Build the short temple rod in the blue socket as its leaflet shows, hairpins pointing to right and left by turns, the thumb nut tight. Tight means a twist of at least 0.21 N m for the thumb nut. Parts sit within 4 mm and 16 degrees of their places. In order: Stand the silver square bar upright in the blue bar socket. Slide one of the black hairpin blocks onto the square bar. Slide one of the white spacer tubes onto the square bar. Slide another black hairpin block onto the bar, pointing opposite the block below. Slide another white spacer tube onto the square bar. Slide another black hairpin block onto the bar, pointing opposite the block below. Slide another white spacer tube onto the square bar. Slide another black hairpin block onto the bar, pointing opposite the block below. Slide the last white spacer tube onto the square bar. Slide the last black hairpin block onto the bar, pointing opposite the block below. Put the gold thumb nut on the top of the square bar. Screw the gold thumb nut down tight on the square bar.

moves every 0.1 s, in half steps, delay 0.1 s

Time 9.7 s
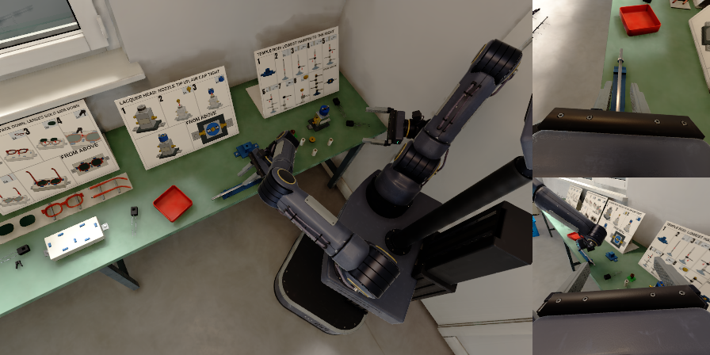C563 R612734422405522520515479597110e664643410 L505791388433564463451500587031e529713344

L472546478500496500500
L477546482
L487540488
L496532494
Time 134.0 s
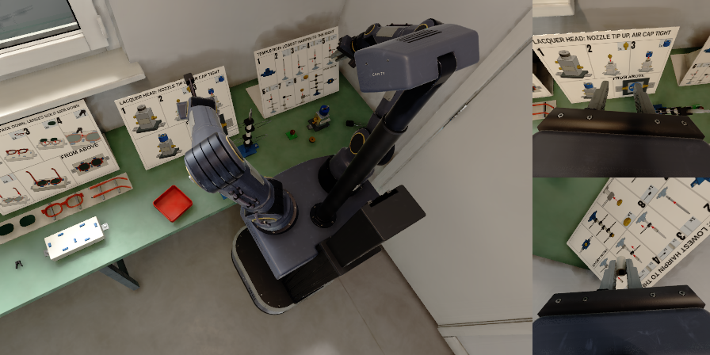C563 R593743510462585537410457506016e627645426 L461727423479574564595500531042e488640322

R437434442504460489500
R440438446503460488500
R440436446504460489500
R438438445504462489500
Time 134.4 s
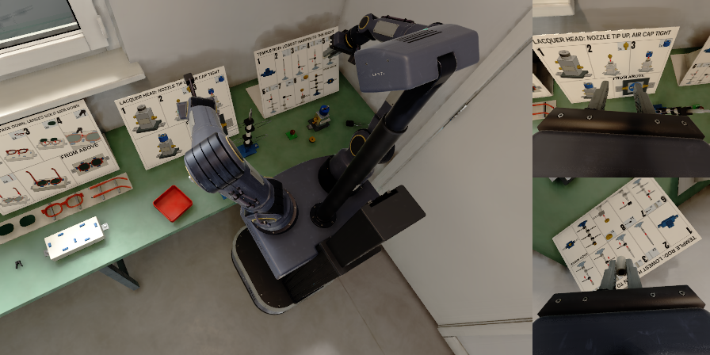C563 R580730499460587529409465479016e626640416 L461727423479574564595500531042e488640322

R439444443504462489500
R437452442503462486500
R435462442504462489500
R430476437504460489500
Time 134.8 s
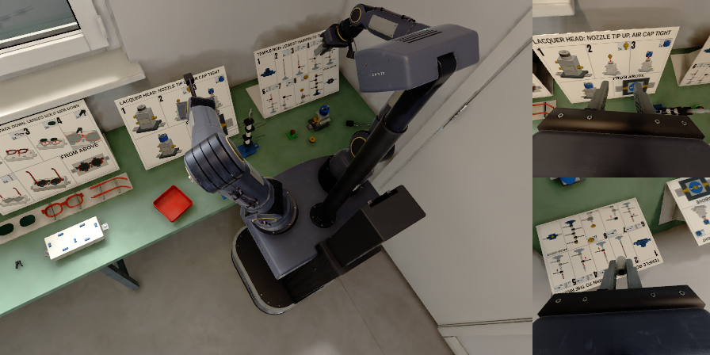C563 R567719487461590521415474453016e627639411 L461727423479574564595500531042e488640322

R431490436504460489500
R429504435503462488500
R427512434503462488500
R426514432504462489500
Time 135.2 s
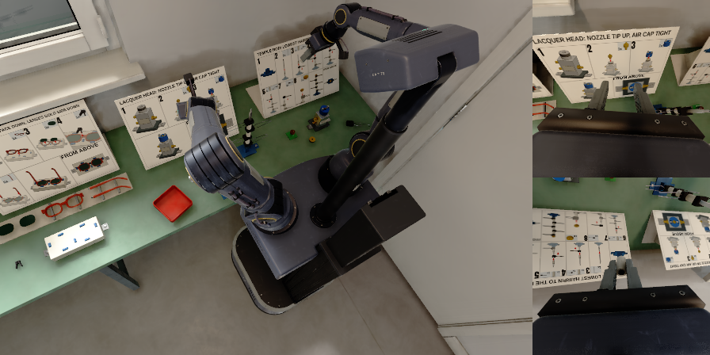C563 R552718475464592513430483431016e624639413 L461727423479574564595500531042e488640322

R424514431504460489500
R426516432504462489500
R427516434504462489500
R426516432504460489500
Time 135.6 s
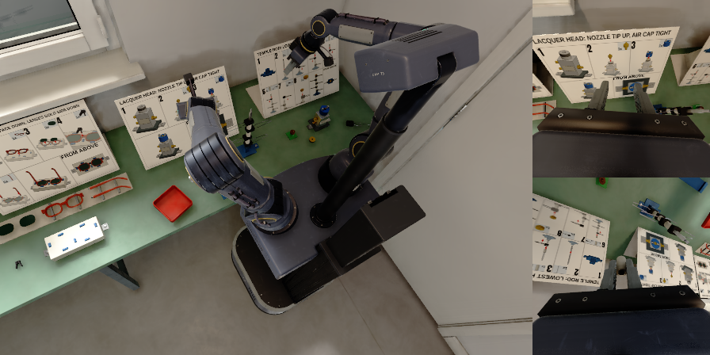C563 R537721461470595507451490414016e616639418 L461727423479574564595500531042e488640322

R427516434504462489500
R427516434504462489500
R427514434504462489500
R431514436504462491500
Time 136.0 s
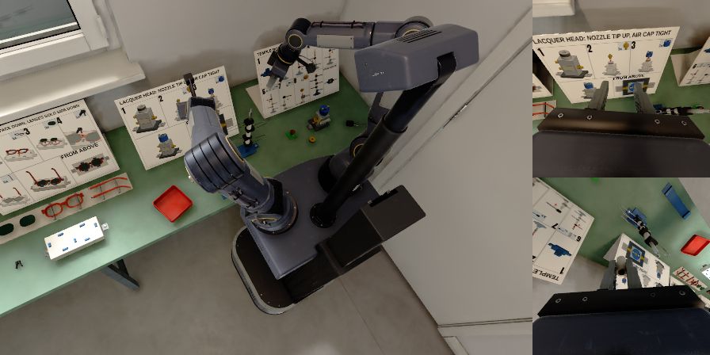C563 R522725447477597502475496403016e603641423 L461727423479574564595500531042e488640322

R434514439504464491500
R448512451503472493500
R464508466502480494500
R481504482
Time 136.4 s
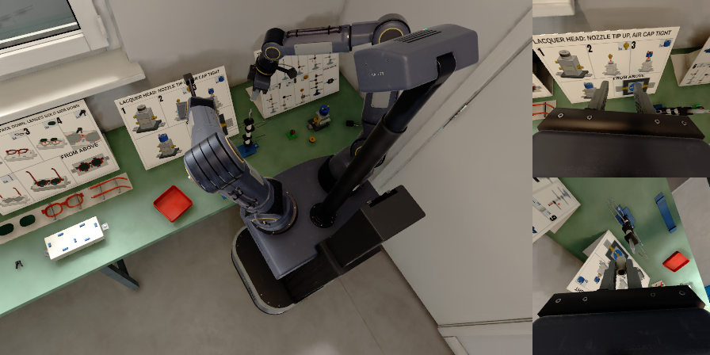C563 R508728436483599500499500400016e591643425 L461727423479574564595500531042e488640322

hold
hold
R504498500
hold
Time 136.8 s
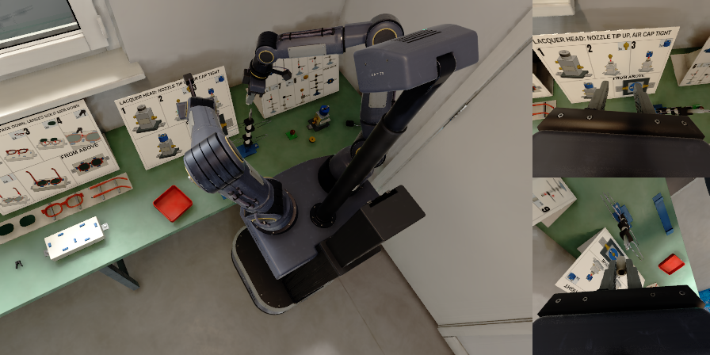C563 R507728435483599500501500400016e591644425 L461727423479574564595500531042e488640322

hold
R504498500
R506500500
hold
hold
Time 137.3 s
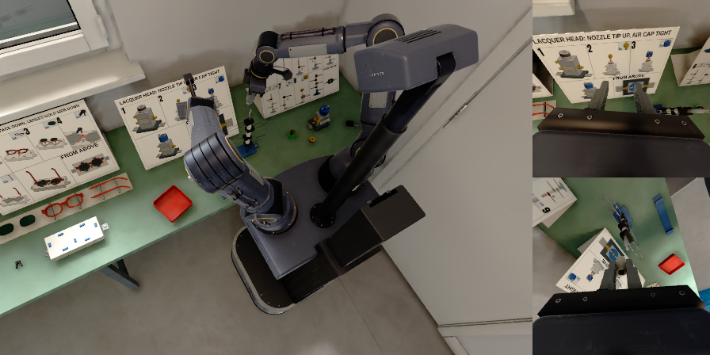C563 R508728435483599500500500400015e591643425 L461727423479574564595500531042e488640322

hold
R510506487
R518516477
R517520479
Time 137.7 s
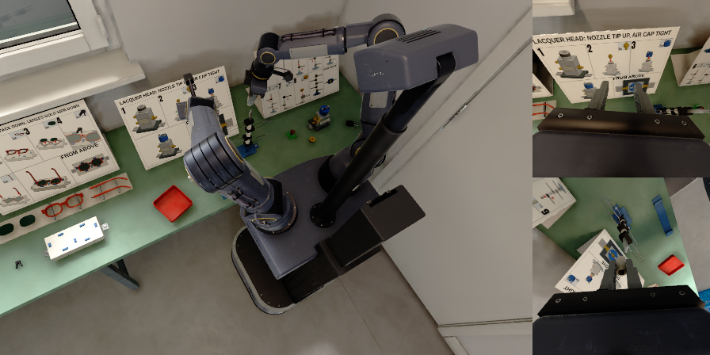C563 R510730433483599500500500400015e592643425 L461727423479574564595500531042e488640322

R511520489
R504524495
R501526498
R503532499
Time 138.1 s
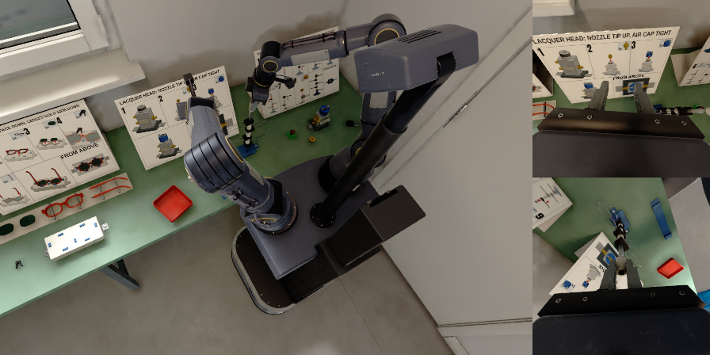C563 R510735431483599500500500400015e591643425 L461727423479574564595500531042e488640322

R503536499
R502544501
R500550500
R501544498
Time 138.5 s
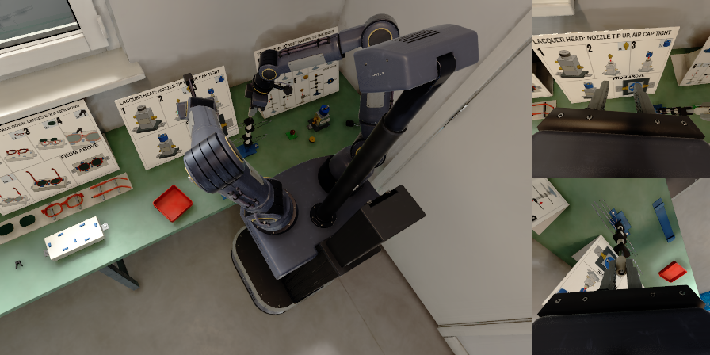C563 R510744432483599500500500400015e587645427 L461727423479574564595500531042e488640322

R503530499500500500520
R503514499
hold
hold
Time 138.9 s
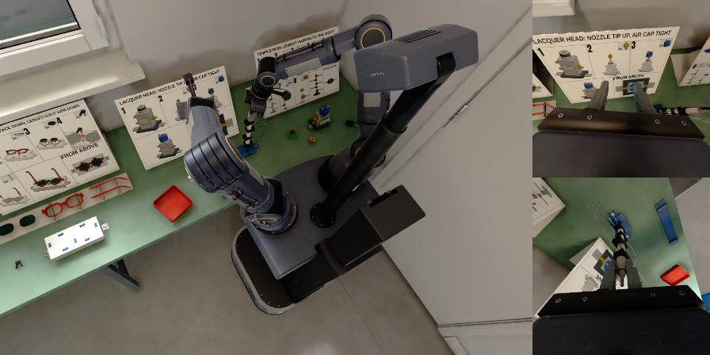C563 R510748432484599500500500400024e585646428 L461727423479574564595500531042e488640322

hold
hold
hold
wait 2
R503474499
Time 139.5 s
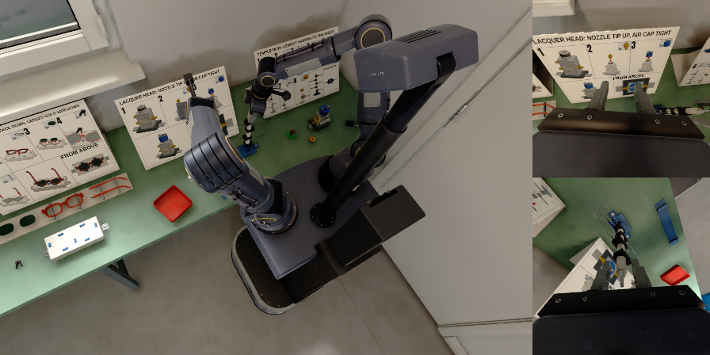C563 R510748432484599500500500400035e585646428 L461727423479574564595500531042e488640322

R503448499
R503428499
R503422497
R507414488
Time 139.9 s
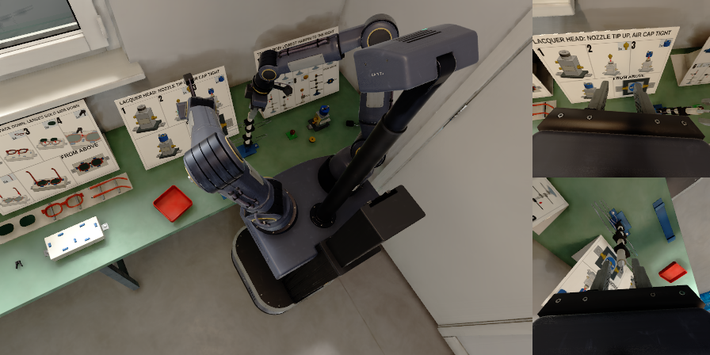C563 R511738432483599500500500400035e591643425 L461727423479574564595500531042e488640322

R513408477500500500503
R523402464
R528400451500500500505
R532400446
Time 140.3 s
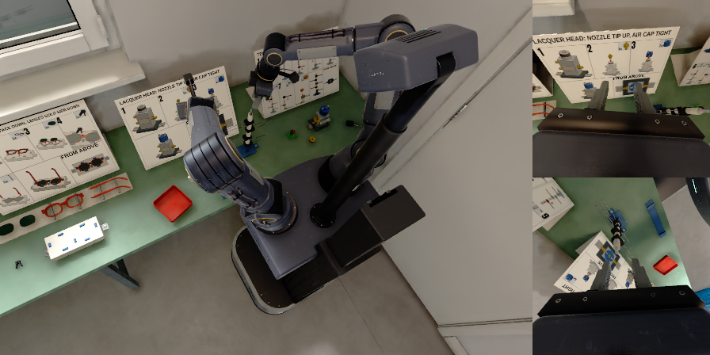C563 R514718426483599500500500400035e600639419 L461727423479574564595500531042e488640322

R532400446501500498506
R532398446
R532400446
R532400446
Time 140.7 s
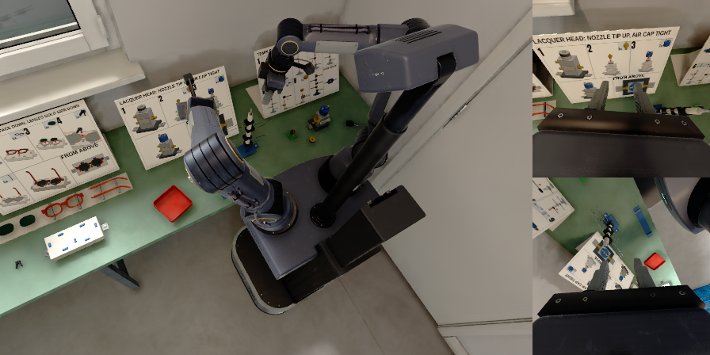C563 R520698415484599500500501400043e609636412 L461727423479574564595500531042e488640322

R530408452
R524430462
R518452473500500500505
R509474484
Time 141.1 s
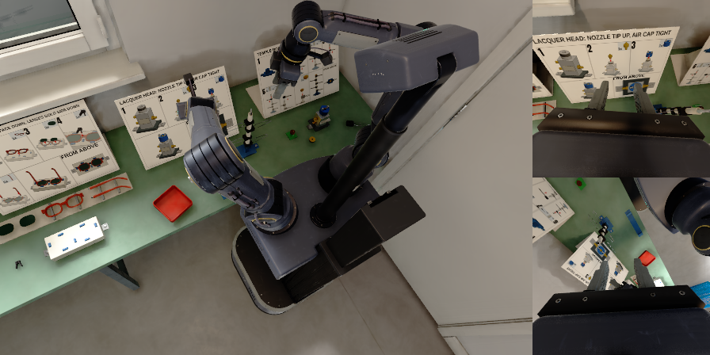C563 R525681407484599500500500400043e612636409 L461727423479574564595500531042e488640322

hold
R503498499
R503498499
hold
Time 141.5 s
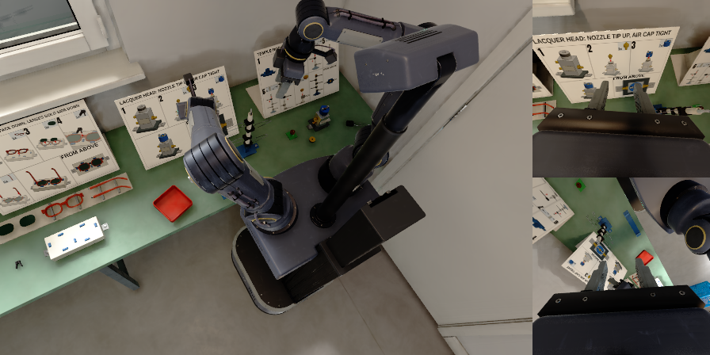C563 R526679406484599500500501400048e612636409 L461727423479574564595500531042e488640322

hold
R502500501500500500503
R500504506497504501500
R497508518496514500500
R494516532491526501495
R491522548489536500500e493504519
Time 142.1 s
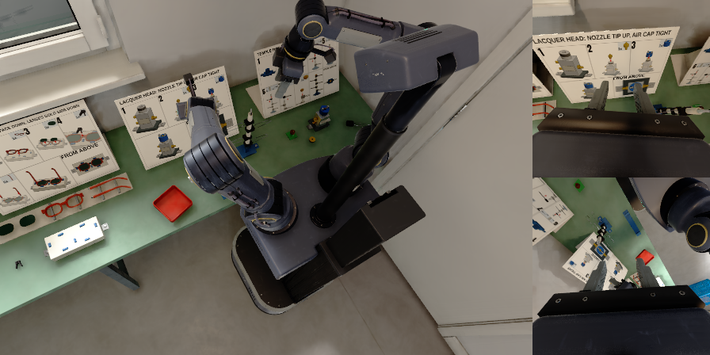C563 R525680408484599499494498400051e612636410 L461727423479574564595500531042e488640322

R492532563485544500500e491508527
R493540577483554500504e492510531
R495546587480564501500e494510532
R501552600478572500500e496512537
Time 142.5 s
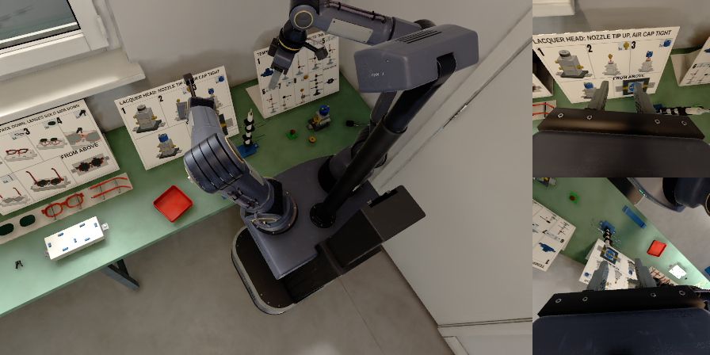C563 R523687422483598494461487409045e610638416 L461727423479574564595500531042e488640322

R509562611477580499500e500516543
R520570616475584498500e504520545
R532576623473590498500e509524547
R544582626471594497500e515528549
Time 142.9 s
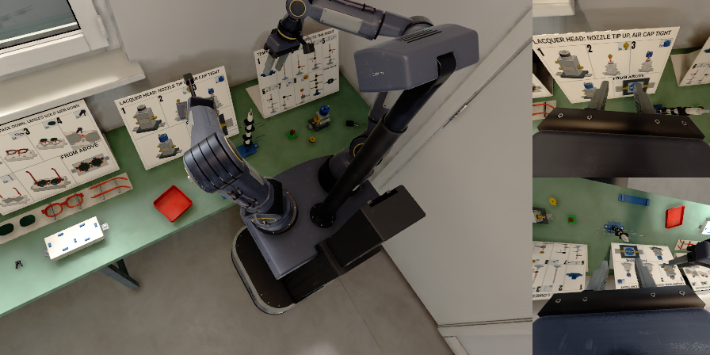C563 R525701445478597487418475449045e610642425 L461727423479574564595500531042e488640322

R555584621471592497500e521530549
R566588615471594497500e528530548
R577588609474594496500e534532544
R586590602474592496500e537534541
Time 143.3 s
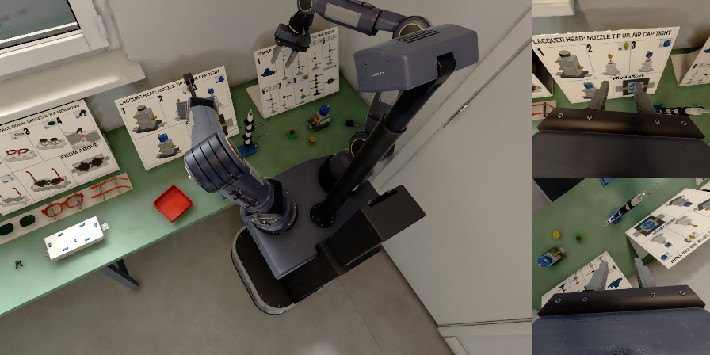C563 R536719470471594484405474516045e616648435 L461727423479574564595500531042e488640322

R593588591474588496500e540534535
R596582577475584497500e542532530
R591574563477576497500e542530523
R591570554480570496500e539530520
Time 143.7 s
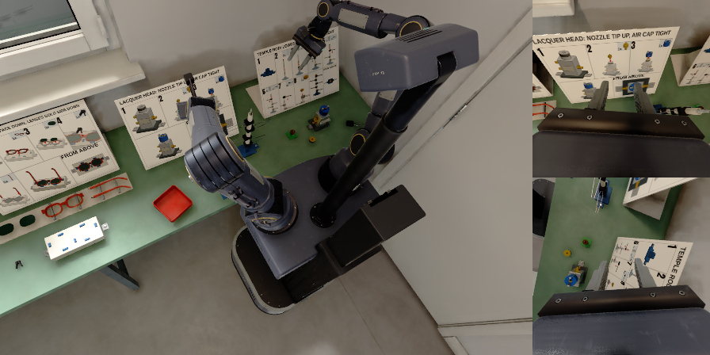C563 R555736488464592486433485572045e624655441 L461727423479574564595500531042e488640322

R581560541482560497500e535526516
R572550531484550498500e532522511
R558540521487540499500e527518509
R542528513492530499500e520512504
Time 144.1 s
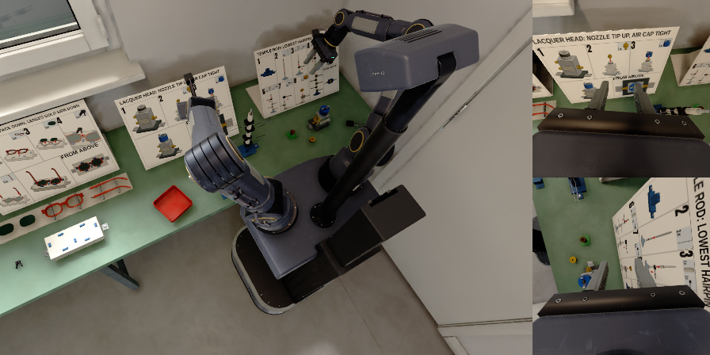C563 R571749497461591489467497594045e631659444 L461727423479574564595500531042e488640322

R526516506496518499500
R510506502
R503502499500502500500
hold
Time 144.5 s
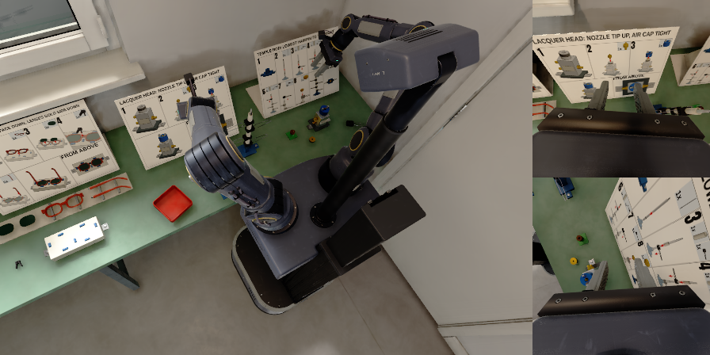C563 R575752499460591491478500598045e632660444 L461727423479574564595500531042e488640322

hold
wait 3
R497498497
hold
hold
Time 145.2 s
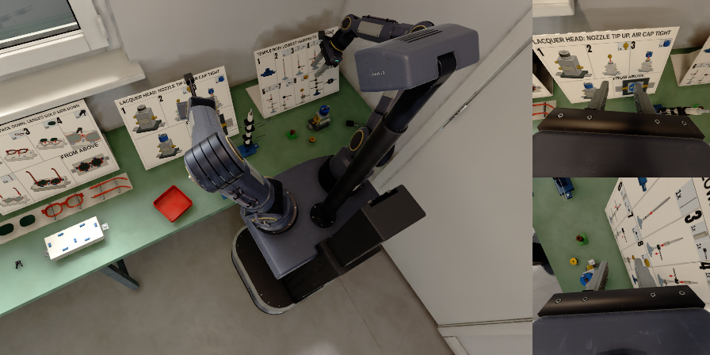C563 R575752498460591491478500598045e632660444 L461727423479574564595500531042e488640322

hold
B498500498
B489499491
B474497479
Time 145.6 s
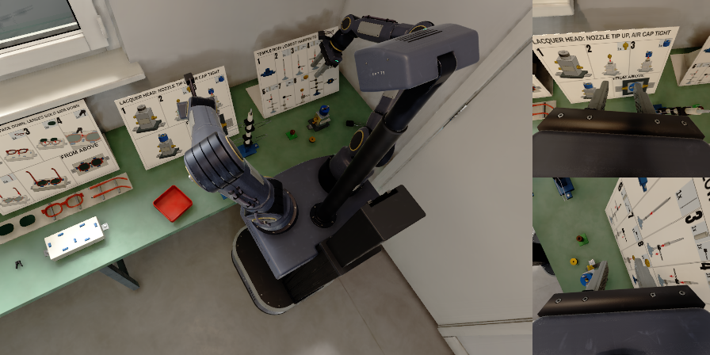C563 R577752497460591491479500598045e634660442 L462727424480574564595500530042e489640322

B459495467
B447495456
R503496497 B441495451
B439494450
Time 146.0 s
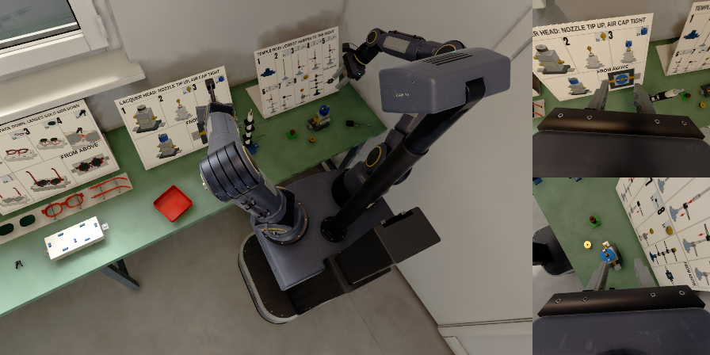C563 R606752479459591496490500600045e656660418 L483727418487574566598500519042e498639315

B442494452
B450495458
B461496467
B475497479
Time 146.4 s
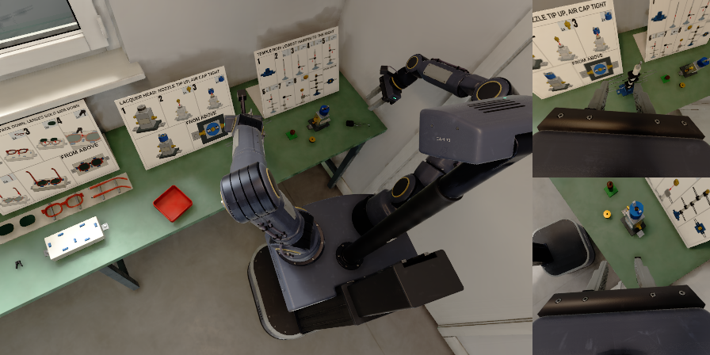C563 R633752456459591501503500600045e675660390 L504727410495574567600500507042e506640306

hold
hold
hold
hold
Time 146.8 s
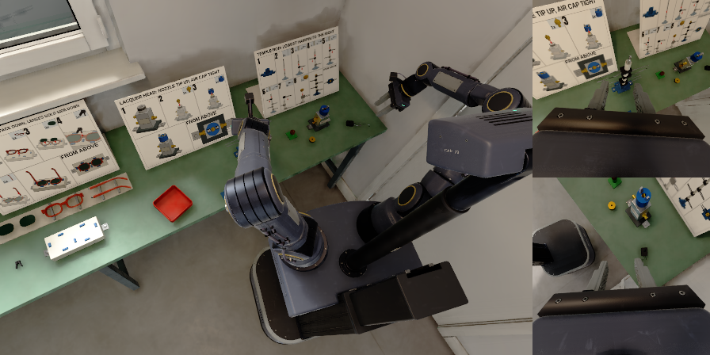C563 R636752454459591502504500600045e677660386 L506727410496574567600500506042e507640305

hold
hold
hold
R497516507
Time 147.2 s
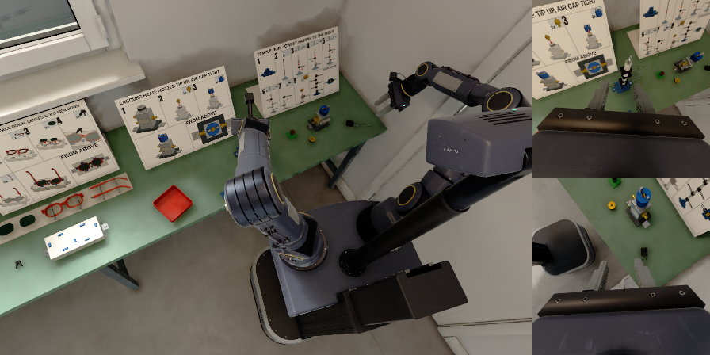C563 R636752454459591502504500600045e677660386 L507727410496574567600500506042e507640305

R495536517
R491560529
R490574537
R488584540
